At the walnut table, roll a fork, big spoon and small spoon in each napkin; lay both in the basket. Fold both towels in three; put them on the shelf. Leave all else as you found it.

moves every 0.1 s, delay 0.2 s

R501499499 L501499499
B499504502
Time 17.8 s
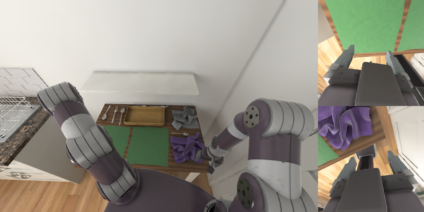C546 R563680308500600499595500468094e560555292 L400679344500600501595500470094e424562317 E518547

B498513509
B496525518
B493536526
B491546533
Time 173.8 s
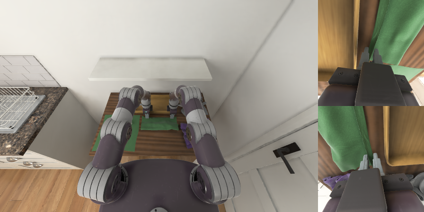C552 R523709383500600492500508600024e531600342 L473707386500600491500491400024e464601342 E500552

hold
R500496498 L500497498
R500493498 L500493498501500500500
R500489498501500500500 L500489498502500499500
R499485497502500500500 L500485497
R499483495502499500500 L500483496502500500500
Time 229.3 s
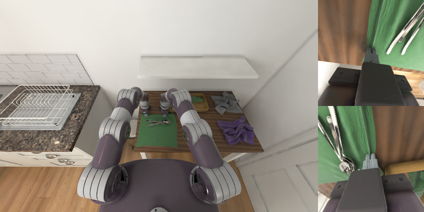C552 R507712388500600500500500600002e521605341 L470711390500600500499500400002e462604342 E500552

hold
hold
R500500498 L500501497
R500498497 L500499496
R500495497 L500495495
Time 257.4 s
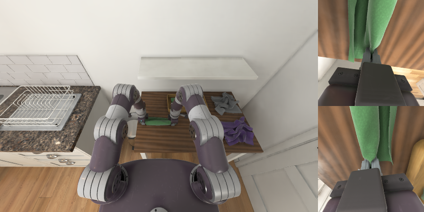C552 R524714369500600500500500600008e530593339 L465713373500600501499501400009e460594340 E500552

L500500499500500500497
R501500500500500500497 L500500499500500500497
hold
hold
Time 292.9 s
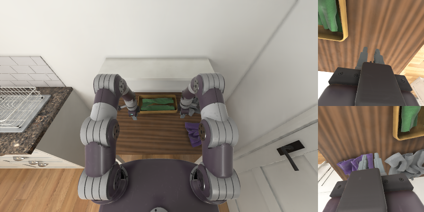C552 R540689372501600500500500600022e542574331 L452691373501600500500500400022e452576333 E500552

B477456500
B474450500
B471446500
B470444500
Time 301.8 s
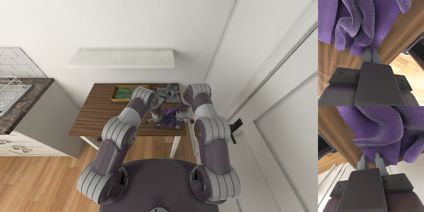C552 R534713364500600501529499596024e537591338 L492712368497599510526510404009e480593333 E500552

R501501502
R501501502500500500495 L500501501500500500507
hold
R500501501500500500496 L499501500500500500497
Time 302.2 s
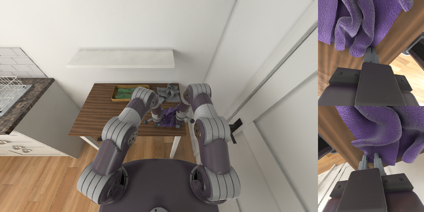C552 R535713366500600500529500596016e537591338 L492712368497599510526510404002e480593333 E500552

R500501501
R500501501500500500497
R501501501 L499501501500500500507
R501501501500501500497
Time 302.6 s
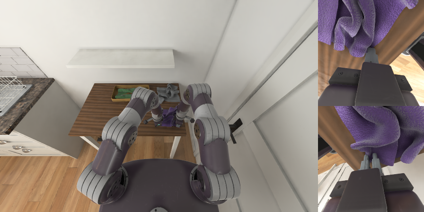C552 R535713366500600500529500596009e537591339 L492712368497599510526510404000e480594333 E500552

R500502501 L499501501501500500497
R500501502500500500497
L500500500500500500500
R501501502 L500501500
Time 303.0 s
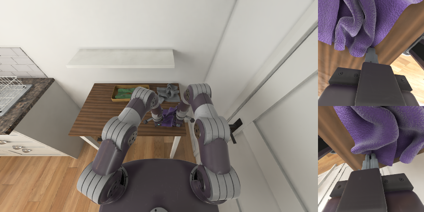C552 R535713367500600500529500596004e537592339 L492712369497599511526511404000e480594334 E500552

hold
hold
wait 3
R500498500 L499498500
R500495499500499500500 L499494499499501500500
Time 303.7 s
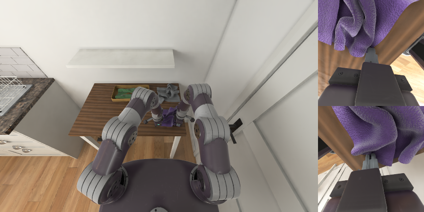C552 R535713367500600500529500596004e538592339 L492712369497599510526511404000e480594333 E500552

R500490498500498500500 L499489498499502500500
R500484496500498499500 L499484496499503499500
R500480495500497499500 L499480494498503499500
R499478495500497500500 L499478495498503500500
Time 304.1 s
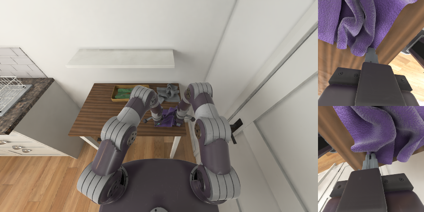C552 R535710366500600500527500596003e538590337 L491709368498600509524509403000e479591332 E500552

R500480495500497500500 L499480496498503500500
R500483497500497500500 L499484496498503500500
R500487498500498500500 L499488497
R499491498500499500500 L499491498499501500500
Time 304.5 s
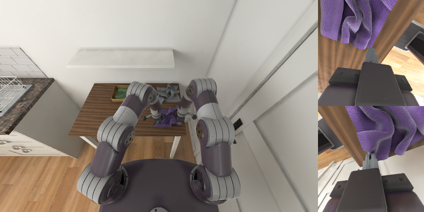C552 R535702365500600500523500597003e538582335 L491701366499600506519507402000e478584331 E500552

L499495498
R500498499
R500499499
hold
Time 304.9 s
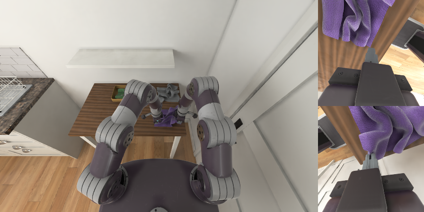C552 R535699365500600500521500598003e538579333 L491698366499600505517505402000e477581329 E500552

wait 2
L500502499501502499500
L500505500502504499500
L499509500503507500500
L500513499504509500500
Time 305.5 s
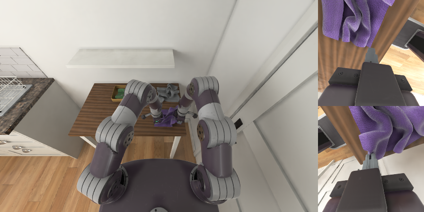C552 R535699365500600500521500598003e538579333 L491698366499600506516506401000e477581329 E500552

L500516499505510500500
L500517500505509500500
L500516502503506500500
L499514502501503500500
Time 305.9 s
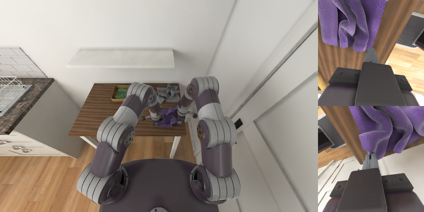C552 R535699365500600500521500598003e538579333 L491705366500599512502512401000e478585330 E500552

L499510501
L499507500
L500503500
hold
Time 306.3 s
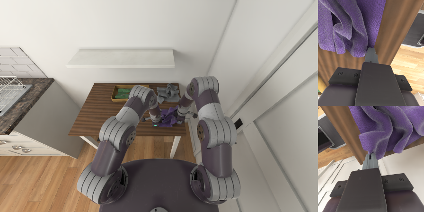C552 R535699365500600500521500598003e538579333 L491711367501599513498513401000e479590332 E500552

hold
L499499499
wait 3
L500500499
L500501499
hold
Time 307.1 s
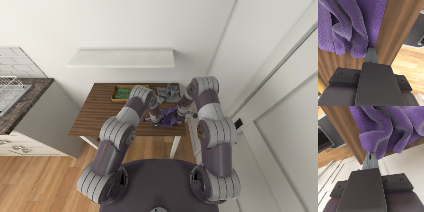C552 R535699365500600500521500598003e538579333 L491711367501599514498514401000e479591332 E500552

L499501499
hold
L500501499
hold
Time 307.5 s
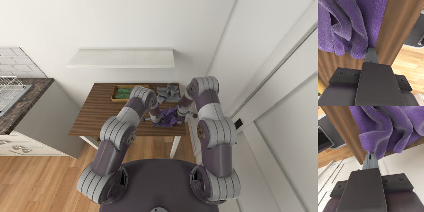C552 R535699365500600500521500598003e538579333 L491712367501599514498514401000e479592333 E500552

L499500499
hold
L500500500500500500510
L500500500500500500507
L499500501500500500509
L499499501
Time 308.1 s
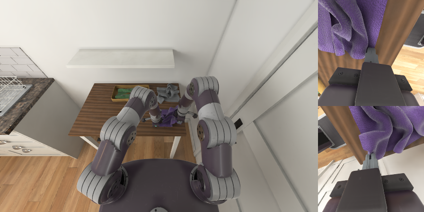C552 R535699365500600500521500598003e538579333 L491712368501599514498514401008e479592333 E500552

L499499501500500500505
L499499502
L500499502501500500504
L500500502
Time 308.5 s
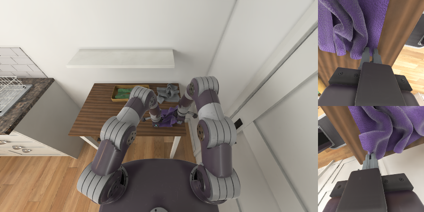C552 R535699365500600500521500598003e538579333 L491712369501599513498513401013e479592333 E500552

L500500502500500500504
hold
L499500501500500500505
L499500502
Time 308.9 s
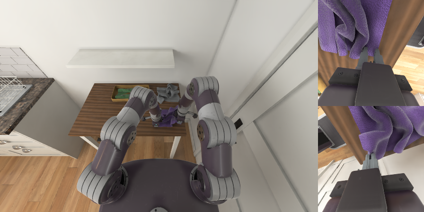C552 R535699365500600500521500598003e538579333 L491712370501599514498514401021e479592333 E500552

L500500502500500500504
L500500502
L500500502501500500504
L499500502
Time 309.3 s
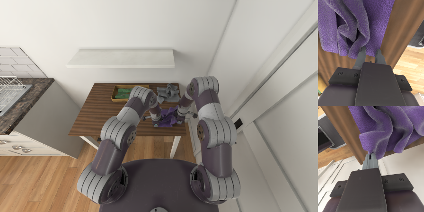C552 R535699365500600500521500598003e538579333 L491712371501599513498513401030e478593334 E500552

hold
hold
L500500500
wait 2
L499501500497500500500
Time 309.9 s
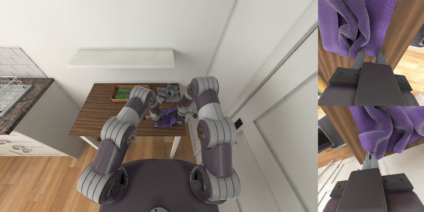C552 R535699365500600500521500598003e538579333 L491711372501599514498514401034e478593334 E500552

L499502500493500500500
L500502500491500500500
L500501499491500500500
hold
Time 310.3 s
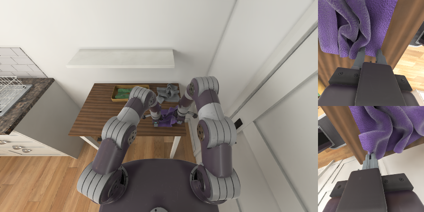C552 R535699365500600500521500598003e538579333 L491712372500600507498507400034e478594335 E500552

hold
hold
L500501499
L500501499499500500500
hold
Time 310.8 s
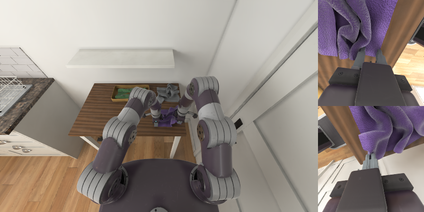C552 R535699365500600500521500598003e538579333 L491712372500600501498501400034e477596336 E500552

L500502499
hold
L500501499
L500501499500500500496
L500501500
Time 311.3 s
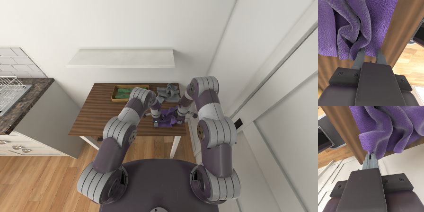C552 R535699365500600500521500598003e538579333 L491712372500600500498500400034e477597336 E500552

L499501500500500500495
L499501501
L500501500500500500496
L500501501
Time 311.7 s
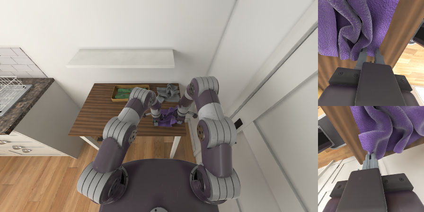C552 R535699365500600500521500598003e538579333 L491712372500600500498500400025e477597336 E500552

L500501501500500500495
L500501501
L499501501500500500496
hold
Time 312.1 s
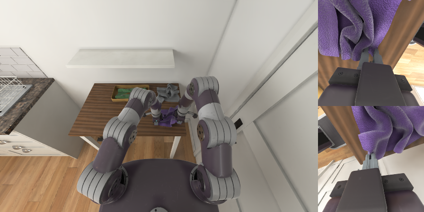C552 R535699365500600500521500598003e538579333 L491712373500600500498500400017e477597336 E500552

L500501501500500500496
L500502501
L500501501500500500497
L499501501
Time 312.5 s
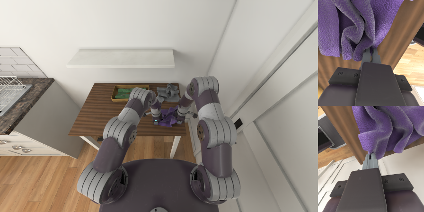C552 R535699365500600500521500598003e538579333 L491712374500600500498500400009e477598337 E500552

L499502501500500500497
hold
L500501500
hold
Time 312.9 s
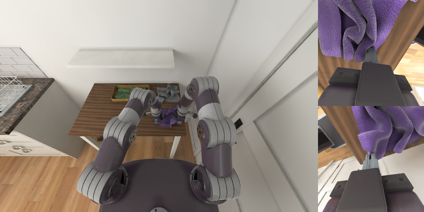C552 R535699365500600500521500598003e538579333 L491712375500600500498500400000e476598337 E500552

hold
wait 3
L499498499
L499496498
L500493496
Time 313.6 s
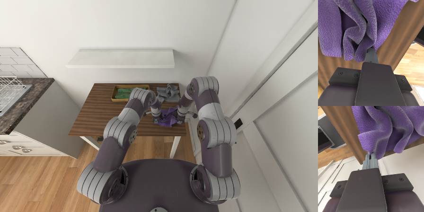C552 R535699365500600500521500598003e538579333 L491712375500600500498500400000e476598337 E500552

L500489494
L500485494
L500484494
L500487495
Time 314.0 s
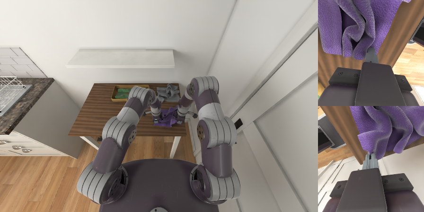C552 R535699365500600500521500598003e538579333 L491708373500600500498500400000e476595336 E500552

L499493497
hold
hold
hold
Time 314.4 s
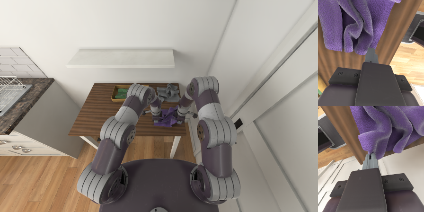C552 R535699365500600500521500598003e538579333 L491704372500600500498500400000e476590334 E500552

L500500498501502500500
L500502496502503500500
L501504495503505500500
L501505495504508500500
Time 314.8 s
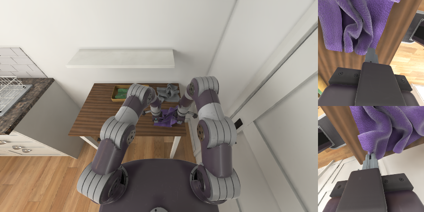C552 R535699365500600500521500598003e538579333 L491705372500600501496501400000e476590334 E500552

L501507494504509499500
L501508495504508499500
L500508497503506500500
L500507499502503500500
